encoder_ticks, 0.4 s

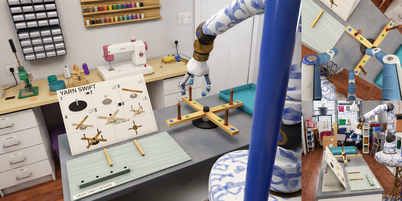R joints -33 0 -16 118 0 44 87, 459 119 258, 30 10 -95, 33 -94 1, 78, tips 0 -47 147, 41 23 146, -41 23 147. Torso joints 579. Base. Camera -421 426 641, 90 -13 -42, -18 -98 -8
1678,2044,1864,3394,2053,2544,3032,78,0,-47,147,41,23,146,-41,23,147,579,0,0,2048

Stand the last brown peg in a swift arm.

done
